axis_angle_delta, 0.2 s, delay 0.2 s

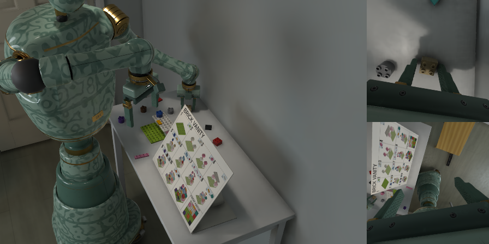R 465 -103 512, 0 0 -100, 0 -100 0, 110. L 211 544 20, -1 0 -100, 85 52 -1, 45. Base. Camera 1122 -869 1302, -43 64 -63, 83 56 2

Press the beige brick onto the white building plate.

right position: 0.0 0.0 0.0
left position: 0.0 0.0 0.3; rotation: -0.94 0.33 -0.05 0.1; gripper: 0.0
base: 0.0 0.0 0.0
